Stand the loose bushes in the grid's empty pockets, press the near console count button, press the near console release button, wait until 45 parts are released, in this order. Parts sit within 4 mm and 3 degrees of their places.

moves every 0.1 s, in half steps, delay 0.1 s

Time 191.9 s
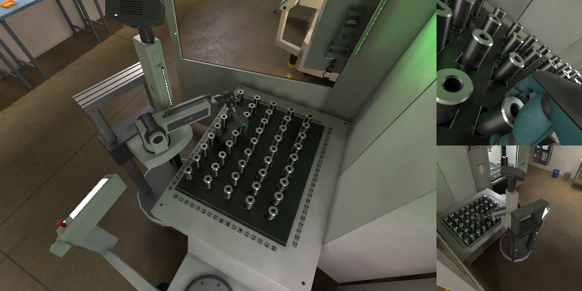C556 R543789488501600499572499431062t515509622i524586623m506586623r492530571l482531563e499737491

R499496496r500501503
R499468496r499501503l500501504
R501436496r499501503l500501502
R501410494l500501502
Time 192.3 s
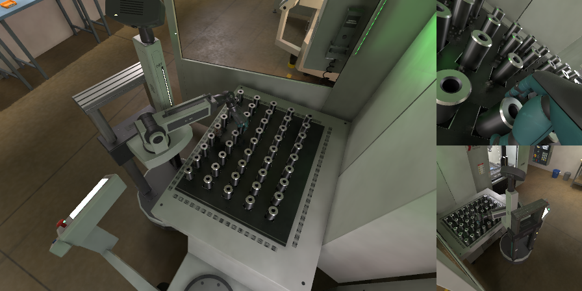C556 R543786488501600499572499431062t515509622i524586623m506586623r492531576l482532569e499735490

R504396484502502500500r500500501
R510406457502508500500l501500501
R517426426504512501500
R523456401504514501500
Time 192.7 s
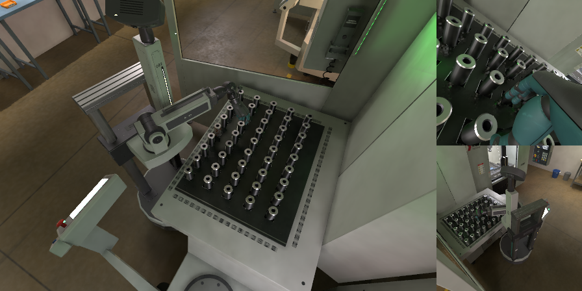C556 R544767484501600500571500429062t515509622i524586623m506586623r491531578l481532570e500720487

R526480387504516499500
R526494387504518499500
R525498383504518499500
R522500382504518499500
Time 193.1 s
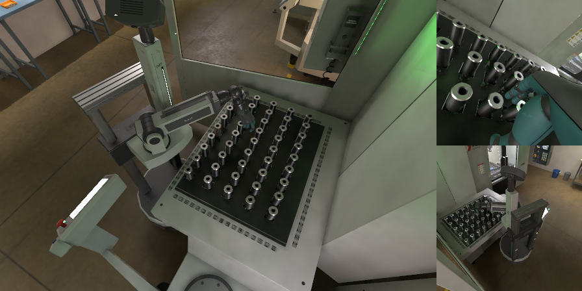C556 R549761463501600504562503422062t515509622i524586623m506586623r491531578l482532571e506714471

R516500380504518499500
R509500381504518499500
R504500380504518499500
R497500382502518499500
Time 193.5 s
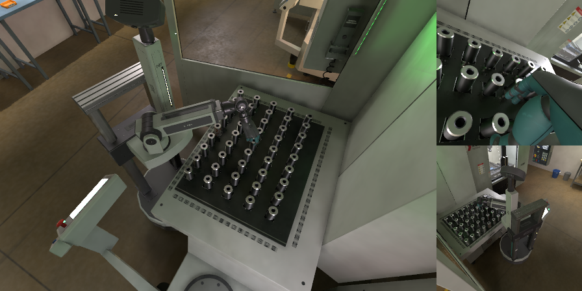C556 R553760438502600508552506415062t515509622i524586623m506586623r491531578l482532571e510714451

R493500379502520499500
R487500380505518497500
R483500381505518497500
R476500381502518499500
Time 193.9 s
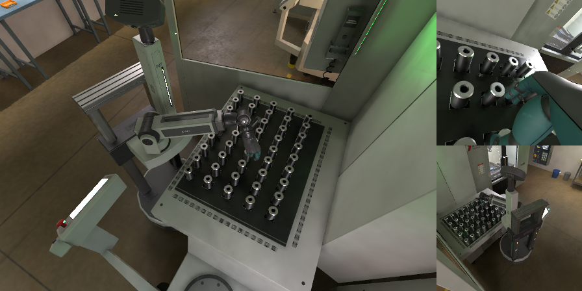C556 R552760414504599512540509409062t515509622i524586623m506586623r491531578l482532571e511713432

R474502385502518499500
R467502386503518497500
R462500388503518497500
R454500389502518499500
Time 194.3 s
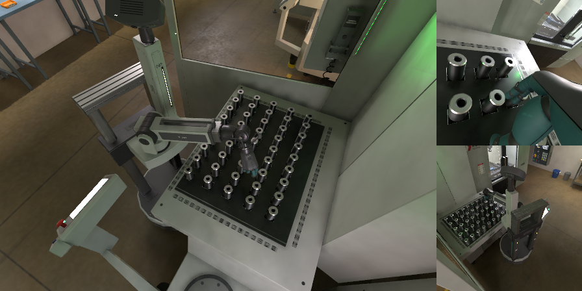C556 R547761390507599515529512405062t515509622i524586623m506586623r491531578l482532571e508713413

R451500392502518499500
R447500393503518497500
R442500396503518497500
R435502399503518497500
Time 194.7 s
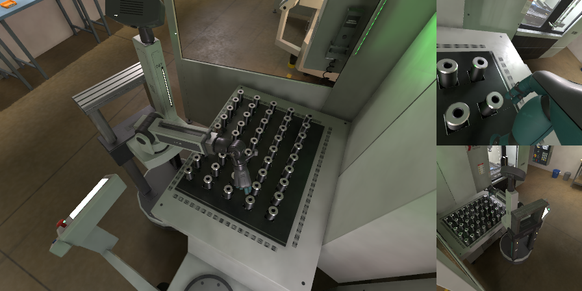C556 R537760367511598517517515402062t515509622i524586623m506586623r491531578l482532571e501713395

R433502402503518497500
R427500407502518499500
R424500410502518499500
R422500414503516497500
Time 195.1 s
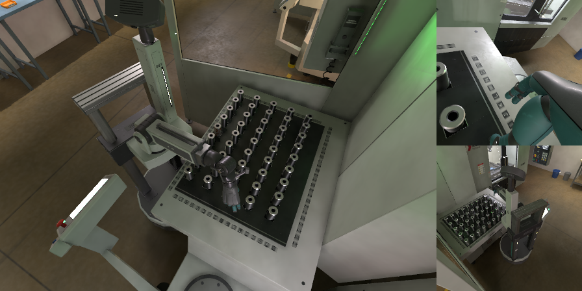C556 R523760347516597518504518402062t515509622i524586623m506586623r491531578l482532571e491713379

R417502417503516497500
R413500422503518497500
R411500426502518499500
R406500429500518498500
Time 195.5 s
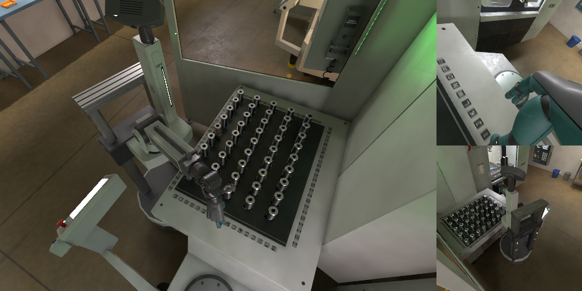C556 R506760329522596519493521402062t515509622i524586623m506586623r491531578l482532571e477712365

R404502434501518496500
R401502440503518497500
R398502443503518497500
R397500449502516499500
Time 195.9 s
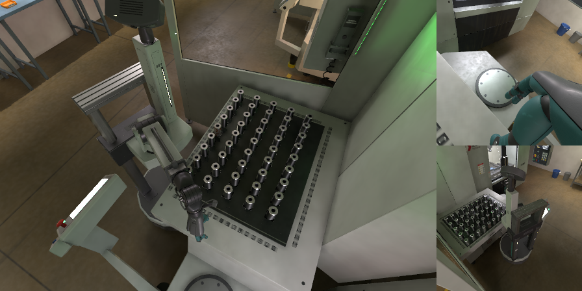C556 R486760315527595518481523405062t515509622i524586623m506586623r491531578l482532571e462712354

R396500455500516498500
R395502459501518496500
R389502464503518497500
R388500468503518497500
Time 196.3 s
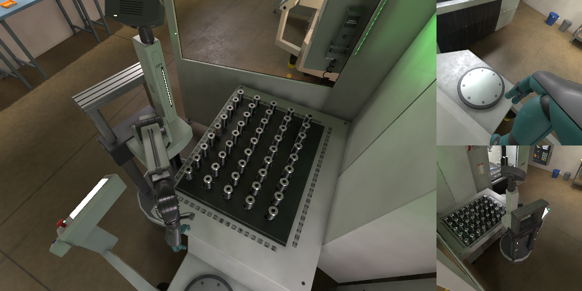C556 R464760305532593516470526408062t515509622i524586623m506586623r491531578l482532571e444712347

R389500474501518496500
R388502480501518496500
R385502483500518498500
R385500490500516498500
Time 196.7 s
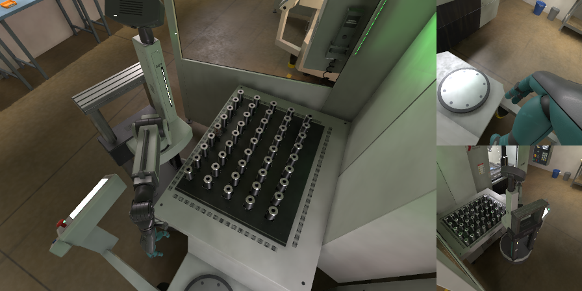C556 R440760299538592513460529413062t515509622i524586623m506586623r491531578l482532571e425713343

R386500496501516496500
R388502503501518496500
R386502506501518496500
R389500511501518496500
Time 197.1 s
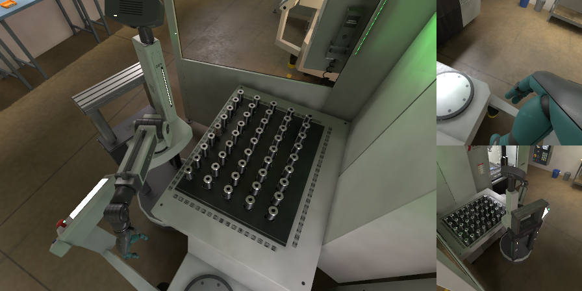C556 R415760298543590508450531419062t515509622i524586623m506586623r491531578l482532571e406713343

R387500517503518497500
R390502522502518499500
R391502526500516498500
R392500532499516496500
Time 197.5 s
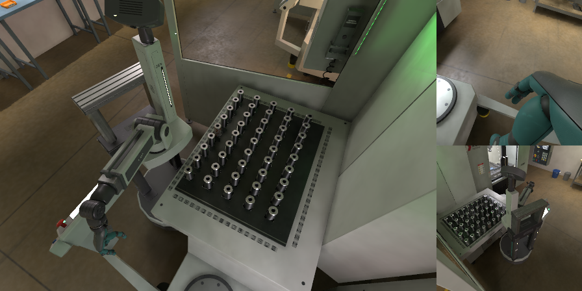C556 R391761301547588503441534426062t515509622i524586623m506586623r491531578l482532571e387713346

R392500538501518496500
R396502541501518496500
R396502541501518496500
R396500541501518496500
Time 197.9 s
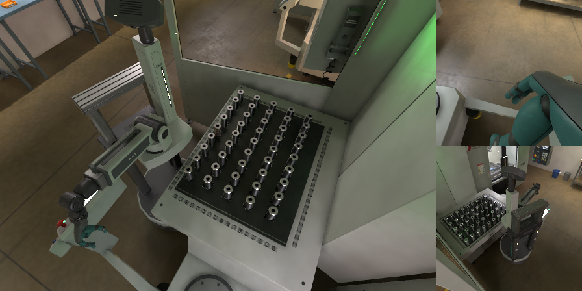C556 R367761308550586497434536434062t515509622i524586623m506586623r491531578l482532571e369713353

R396500541499518498500
R395500543499516498500
R395500543501516496500
R396500541501518496500
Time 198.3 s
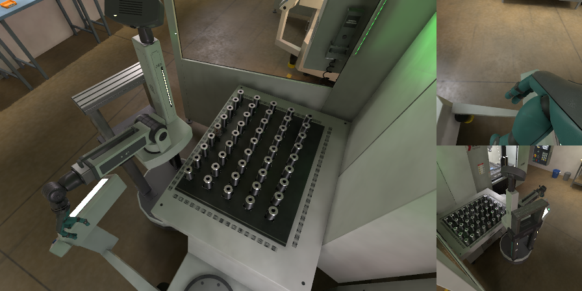C556 R344761317552584489427538443062t515509622i524586623m506586623r491531578l482532571e351714361

R396500541499518496500
R396500541499518498500
R396500541499516498500
R396504541499516498500
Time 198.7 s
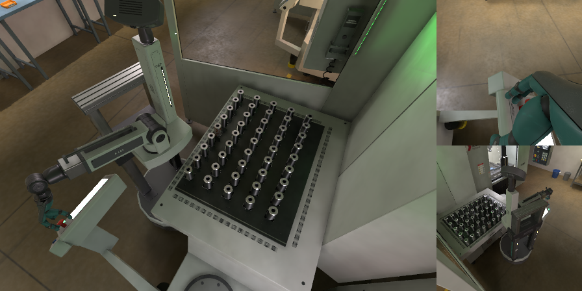C556 R321761325554582482422541452062t515509622i524586623m506586623r491531578l482532571e333714368

R396510539499518498500
R405532537499516498500
R423556529499512498500
R450578519500508498500
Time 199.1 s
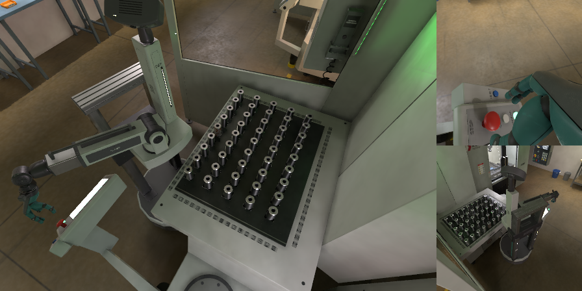C556 R299764334554580474418542461062t515509622i524586623m506586623r491531578l482532571e315717375

R480588508
R498576501501502502500
R502558500
R502532500
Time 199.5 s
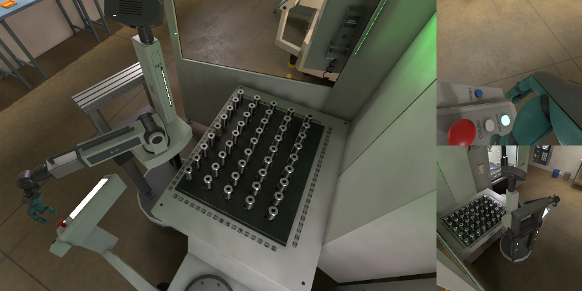C556 R292781336554579472418544464062t515509622i524586623m506586623r491531578l482532571e308731377

hold
hold
hold
hold
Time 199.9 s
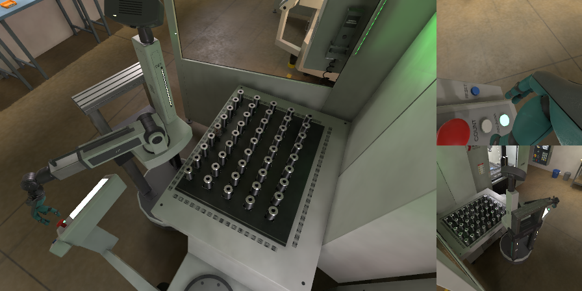C556 R292785336554580472417543464062t515509622i524586623m506586623r491531578l482532571e309734377

hold
R504498499
R506498501
R504498501
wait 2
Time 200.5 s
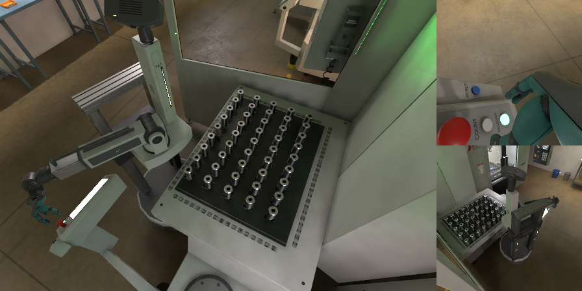C556 R292785336554580472417543464062t515509622i524586623m506586623r491531578l482532571e309734377

Ri500501500
Rt513507501i500504499m500503500r500500501
Rt540528496i501524493m500518499r499504512l499502505
Rt553552481i502540483m499538493r494541538l493516523
Rt541569463i502544474m498554478r492588529l483552530
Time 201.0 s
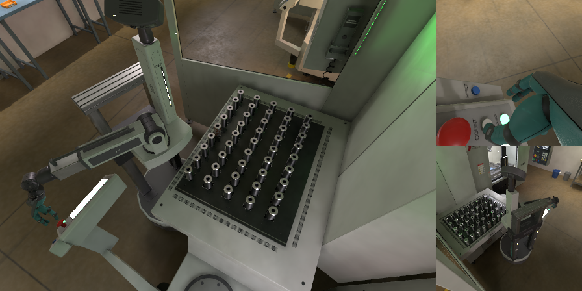C556 R292785336554580472417543464060t542523623i525600620m506597623r491533586l481533574e309734377

Rt503571455m498539481r493599502l477576511
Rt485550466m499521486r496572478l484566492
Rt485524483i500503497m500507493r499531479l494537484
Rt493504498i497492507m500499501r500508492
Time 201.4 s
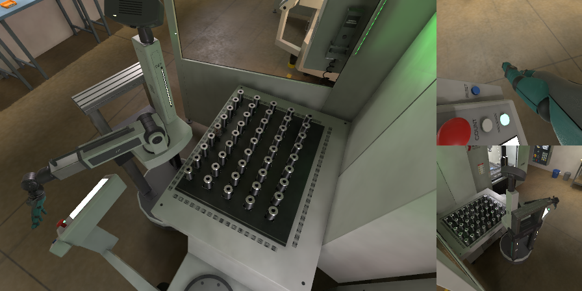C556 R292785336554580472417543464024t562601575i526637597m504644604r482636599l459609591e309734377

Rt497488510i492467522m499472516r501487510l501499501
Rt491474514i491437525m499421515r503440523l504473515
Rt480462510i495428514m501405491r506410504l514436508
Rt469455497i499445502m503426473r508411470l518426486
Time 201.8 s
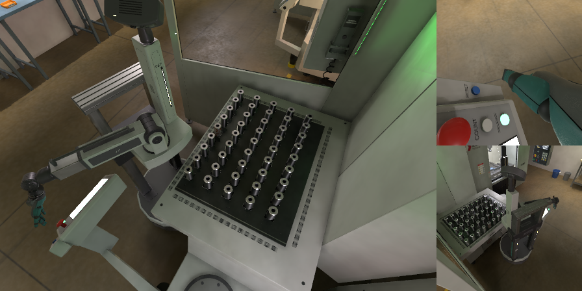C556 R292785336554580472417543464000t552586586i517592622m503593623r484604616l462600598e309734377

Rt475466495l514446471
Rt484482494l508478476
Ri501496499m500495492r501496491l506495488
R504500499t497498497i500498499m500497493r500499497l503498495
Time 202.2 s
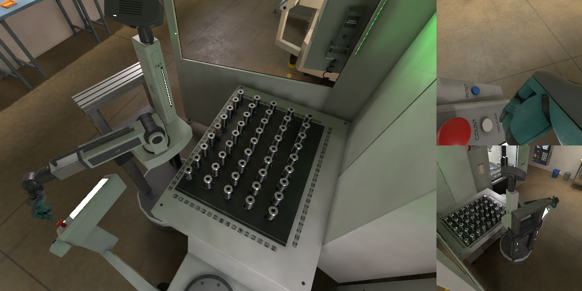C556 R292785336554580472417543464000t524547583i517553620m506539593r491532580l479534575e309734377

R511508498t499498498i500497499
R517518498t499499499m500499497l501500498
R526528494t499499499l500500499
R531534489
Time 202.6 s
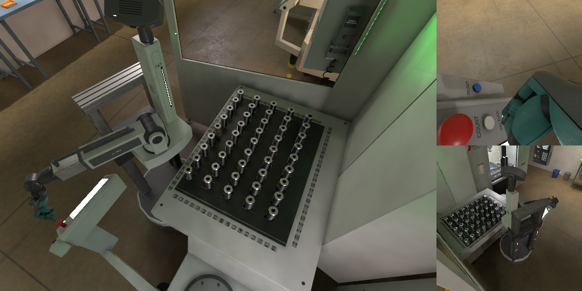C556 R294788336553580472417543464000t522545581i518550619m506537587r491532578l481532571e311736377

R532534485t499500499
R528528486
R523522489
R516514492
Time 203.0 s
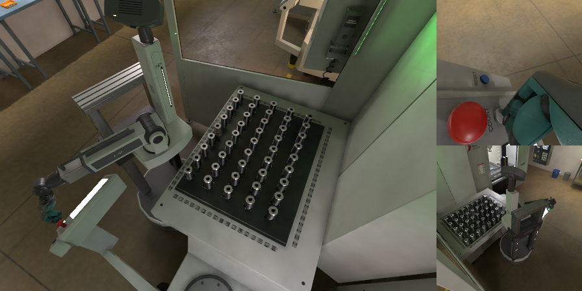C556 R300795333554580472417543464000t522545580i518549619m506537587r491532578l481532571e316741375

R514510493
hold
R504498499
R492486506
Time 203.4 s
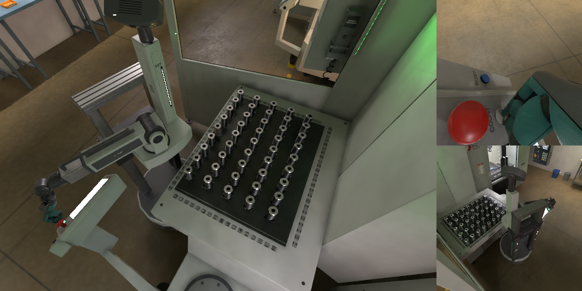C556 R300795333553580472417543465000t521545580i518549619m506537587r491532578l481532571e317742375

R476488515i500501500
R464498520
R460516523
R462532520
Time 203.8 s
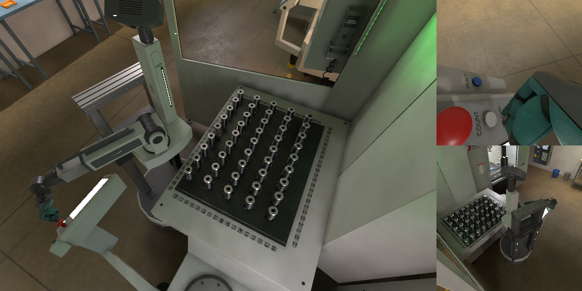C556 R295794336554580472417543464000t521545580i518550619m506537587r491532578l481532571e313741377

R472532516
R481522510
R493510504
hold
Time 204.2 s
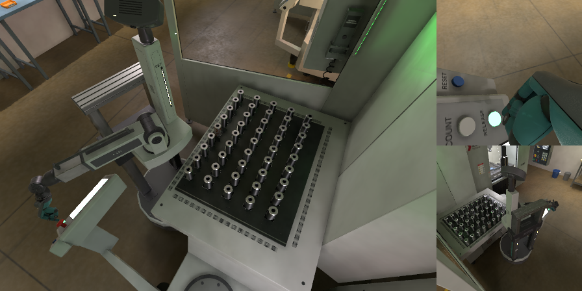C556 R289800339554580472417543464000t521545580i518550619m506537587r491532578l481532571e306746379

R502498500
hold
hold
R507504496
R514512493
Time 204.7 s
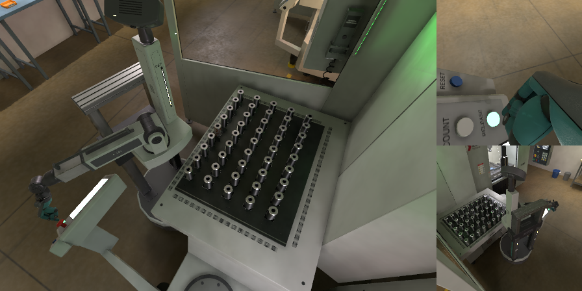C556 R289800339554580472417543464000t521545580i518550619m506537587r491532578l481532571e306747379

R518516492
R519516490
R519516490
R516514493
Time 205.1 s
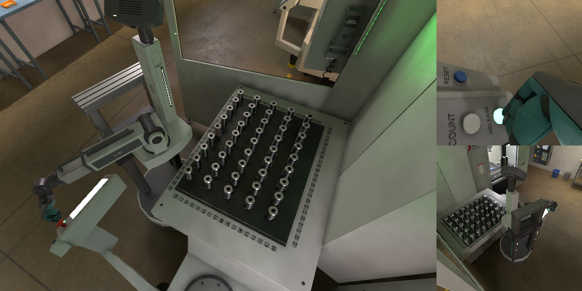C556 R292804338553580472417543464000t521545580i518550619m506537587r491532578l481532571e309749378

R512510494i499503501
hold
R502498500
R490482508i499503501
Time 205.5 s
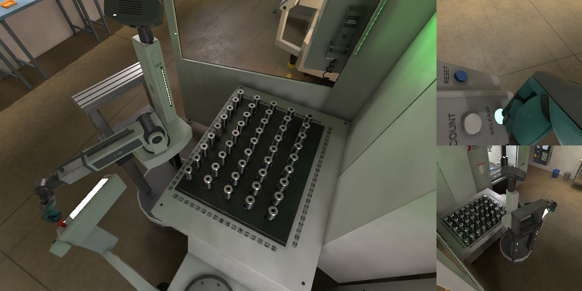C556 R292804338553580472417543464000t521545580i518549619m506537587r491532578l481532571e309750378

R474460516500500500500
R462440522i500498500
R462432522i500498500
R469432517
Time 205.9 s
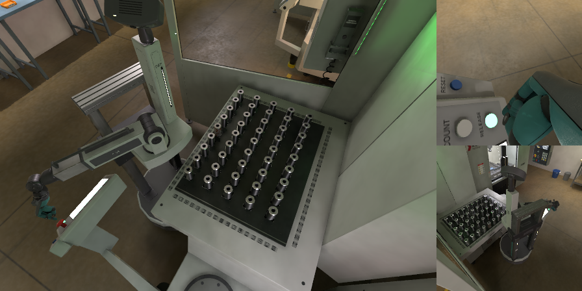C556 R286795341553580472417543464000t521545580i518551619m506537587r491532578l481532571e305744380

R481448510
R490464506
R497482503
R500492500
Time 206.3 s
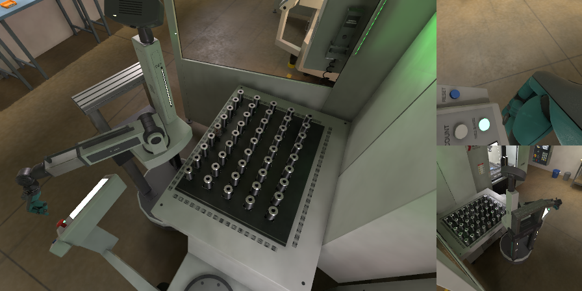C556 R282786343553580472417543464000t521545580i518550619m506537587r491532578l481532571e300735382

hold
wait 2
Rt499500505i499506502m500501503
Rt497492524i499519504m499509516r499503512l499501504
Rt495469539i500535503m498535533r498516532l497509520
